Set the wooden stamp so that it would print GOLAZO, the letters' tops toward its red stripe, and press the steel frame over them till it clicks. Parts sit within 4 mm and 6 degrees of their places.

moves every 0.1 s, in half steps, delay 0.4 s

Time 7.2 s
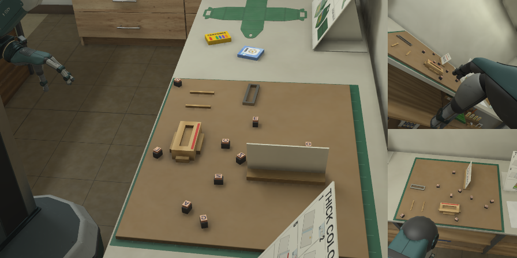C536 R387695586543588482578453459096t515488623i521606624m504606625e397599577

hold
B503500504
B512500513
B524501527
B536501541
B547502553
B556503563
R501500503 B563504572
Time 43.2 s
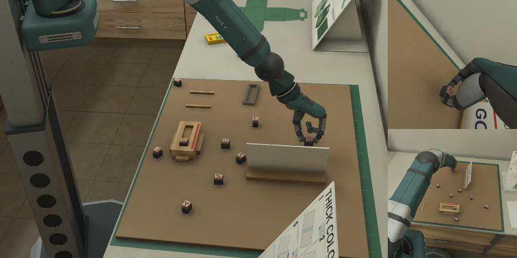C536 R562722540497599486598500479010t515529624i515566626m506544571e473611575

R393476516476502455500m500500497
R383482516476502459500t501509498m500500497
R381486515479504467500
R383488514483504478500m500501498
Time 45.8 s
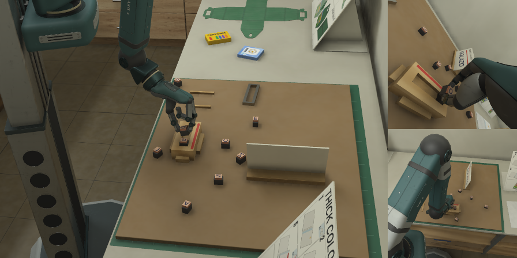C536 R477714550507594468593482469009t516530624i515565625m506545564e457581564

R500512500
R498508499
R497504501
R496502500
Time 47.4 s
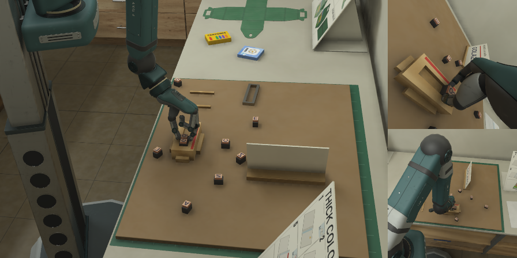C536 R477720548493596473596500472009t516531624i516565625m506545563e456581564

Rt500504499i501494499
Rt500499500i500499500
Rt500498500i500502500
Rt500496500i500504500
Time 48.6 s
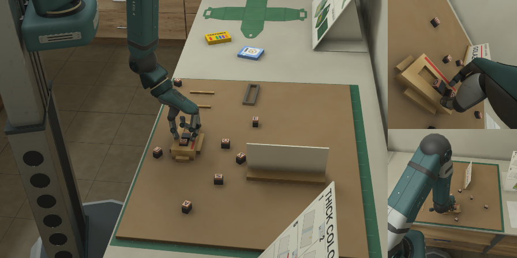C536 R477720548492596474596501472017t515525624i515570625m506544566e456580564

Rm500500502
R501500503500498500500
R501500507497496501500
R503502514497492501500
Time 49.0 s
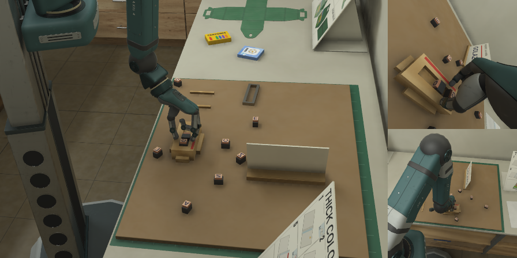C536 R477720548492596474596501472019t515523624i516570626m506543573e456580564

R504502521496490500500
R504502521496490500500
R503502519496490500500
R502502512
hold
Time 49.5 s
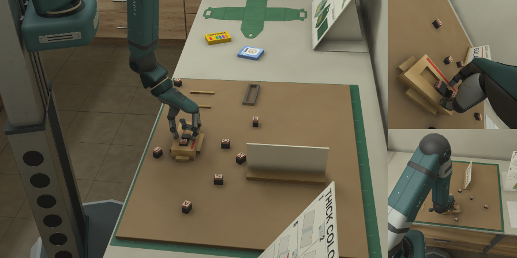C536 R478721549492596472597501475019t515523624i516570626m506544574e457581565

hold
Rt500504501i500495500
Rt500504500
Rt500504500i500494500
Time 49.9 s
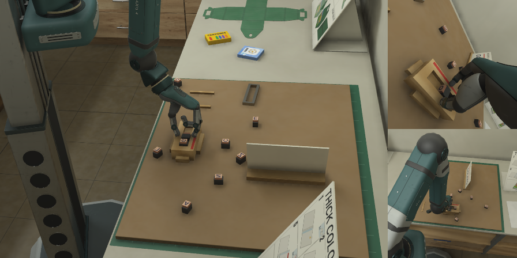C536 R478721552494595469598500481019t515523624i515570625m506544574e459582566

R500502500t500505500i500494500
Ri500494500
Rt500504500i501493499
Rt500499500i501492500
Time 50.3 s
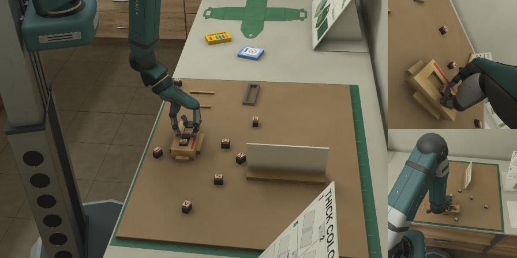C536 R479721553494595469598500481014t515526624i515568626m506544574e459582567

Rt500503499i501494499
Rt500508498i501492497m500500497
Ri501493497
Rt501509498i501491497m500500497
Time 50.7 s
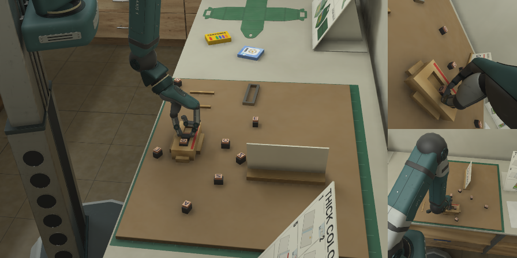C536 R479721553494595469598500481009t515529625i515564626m506544574e459582567

Ri501491498m500500497
Rm500500497
Rm500500497
hold
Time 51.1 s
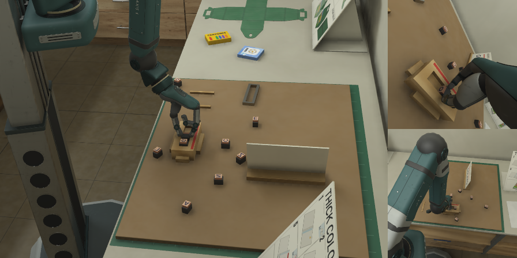C536 R479721553494595469598500481008t515530624i515562626m506544571e459582567

Rm500500497
R500500500
R500496500
R497494501
R497494501m500501499
R500490500
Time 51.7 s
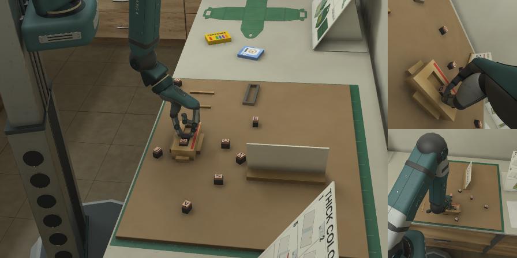C536 R479721553494595469598500481007t515531624i515562626m506544568e459582567

R500488500t500501500
R500488500
R500488500t500501500i500498499
Rt499496502i499504502m500499502
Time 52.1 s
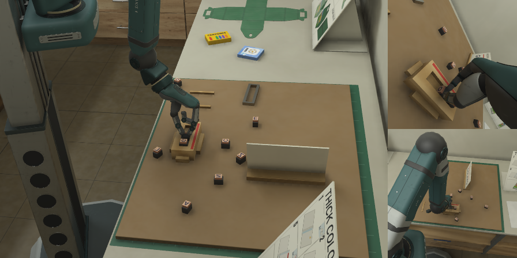C536 R479720553494595469598500481000t516537623i516557625m507544565e458580567

Rt500500502i500501502m500499510
Rt500501501
Rt500505500i501495500
Ri501494499
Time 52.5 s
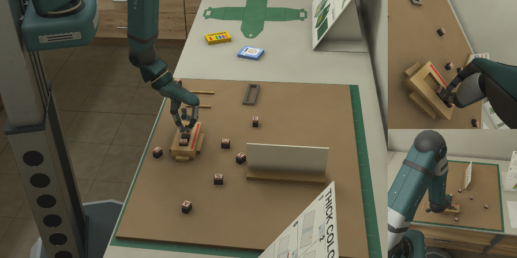C536 R479717553494595469598500481000t516538623i517553624m507545565e457578568

Rt499495502i499508502
Rt499479503i498523503
Rt500464501i498544500
Rt501462499i499542497
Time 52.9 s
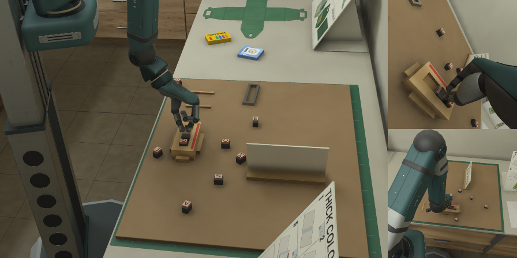C536 R479717553494595469598500481000t515538624i517554626m507544574e457578568

Rt501468496
Rt500481496i500514496
Ri501505498
Rt500496499
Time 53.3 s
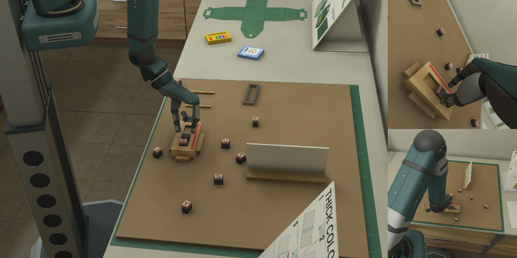C536 R479717553494595469598500481014t514527627i515568628m507544575e457578568

hold
hold
hold
hold
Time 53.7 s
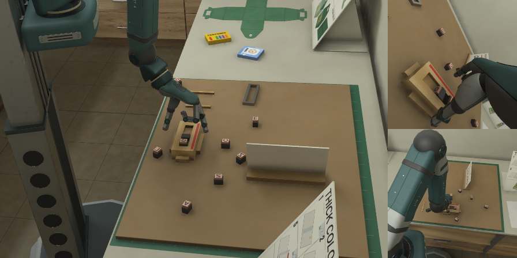C536 R479717553494595469598500481070t515490623i515605624m507544575e457578568

hold
Rt500510501i500486502
Rt500513501i500481496
Rt500513501i500483493
Rt500509500i500485483
Rt500504499i501489487
Rt500501497i501490492
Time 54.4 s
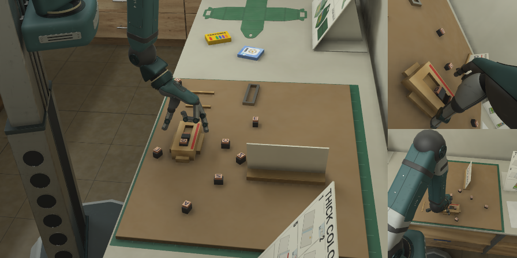C536 R479717553494595469598500481069t515489623i516602624m507544575e457578568

Rt500505494i500497498
Rt500511486i500497500
Rt500511484
Rt500509488i500499500
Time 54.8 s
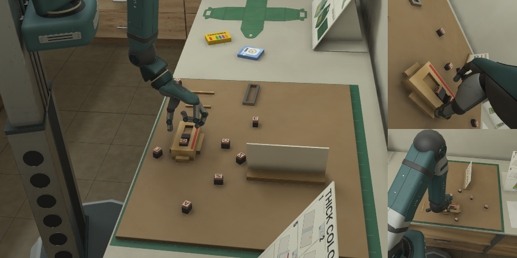C536 R479717553494595469598500481042t515504625i516577610m507544575e457578568

Rt500503498i500499500
Rt500499503i501497499m500500498
Rt501504498i500500499m499500500
Rt500501496i500500499m500500499
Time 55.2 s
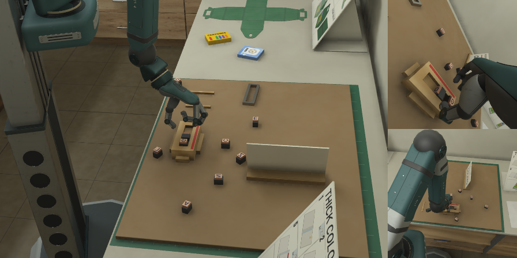C536 R479717553494595469598500481031t516513616i516573608m507544575e457578568

Rt500504496i500498499m500500498
Rt500500499i500501501m500500501
Rt500501499i500499500m500499500
R501502498t501500500i500502501m500500501
R500510494497500501500t501501500
R500520489m500500501
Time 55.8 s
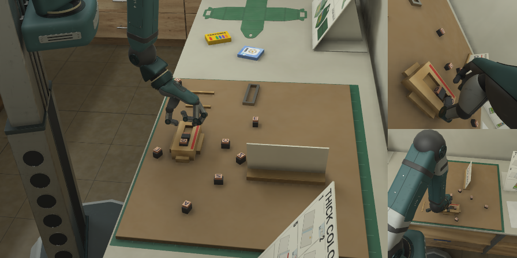C536 R479717553494595469598500481022t516520606i517570607m506544573e457578568

R499528491497500501500t500501500
R500532496498500499500
R498528499
R500520500
R500512500
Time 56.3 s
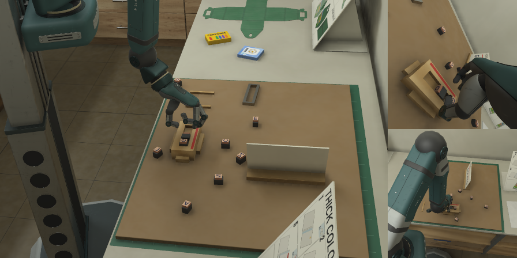C536 R479719552494595469598500482022t517521606i517572608m506544574e458580567

R500508500
hold
hold
R497502501t500502500i500498500
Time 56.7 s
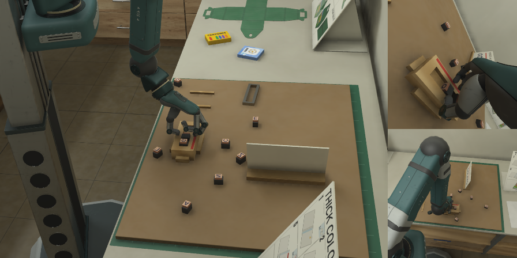C536 R479724551494594468598500482021t517522606i517572608m506543575e460586565

Rt500505500i500496500
hold
R497502501i500496500
Rt500502500i500496501
Ri500496501
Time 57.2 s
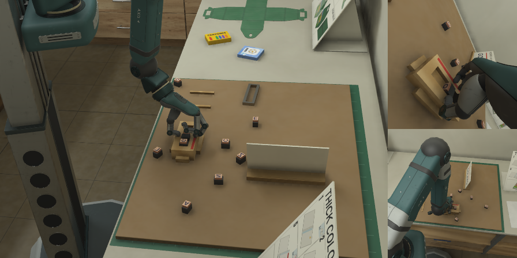C536 R479725551494594468598500482021t517522606i517572607m506543575e460587564

Rt500497500i501496501
Rt500496500i501495500
hold
Ri500496500
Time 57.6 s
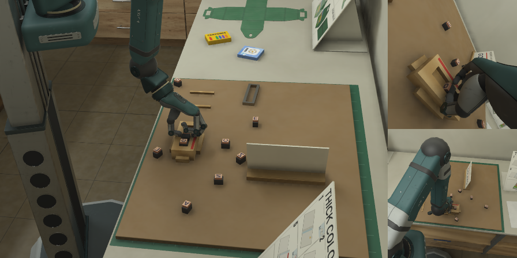C536 R478725551494594468598500482014t517527606i517567607m506543575e460587564

Rt500502500i500499500m500500499
Rt500505499i500498499m500500497
Ri500497499
Rt500504499m500500497
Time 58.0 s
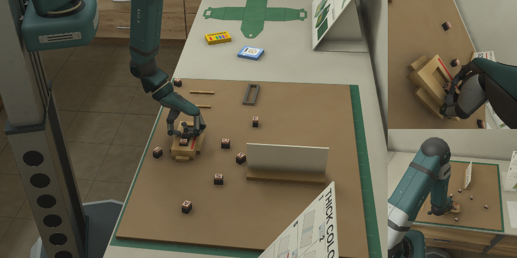C536 R479725551494594468598500482014t517524606i518563607m506543575e460587565

Ri501496499m500500497
Rm500500497
R498500499m500500497
R498498499m500500497
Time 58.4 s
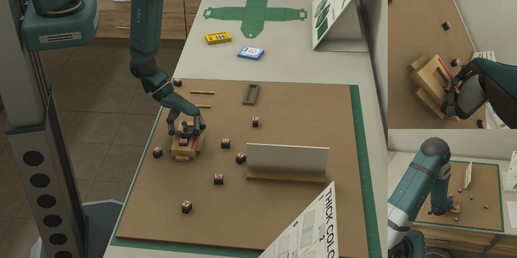C536 R479725551494594468598500482011t517527606i518563607m506544572e460587565

R498494499
R498490499t500502499i500495498m500500497
R500486500
R500484500t500501499m500501497
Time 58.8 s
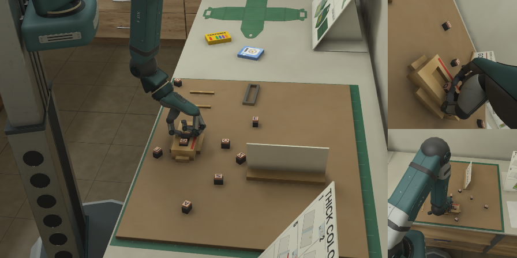C536 R478725551494594468598500482010t517528606i518563607m506544569e460586565

R500482500t500500499i501497499m500501499
R500482500m500500501
R500484500m500500503
R500490500
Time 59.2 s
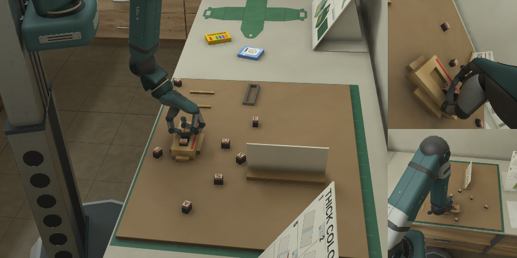C536 R478723551494594468598500482010t517528607i518563608m506544565e459585565

hold
hold
hold
R499492497499502497500i500498499m500499501
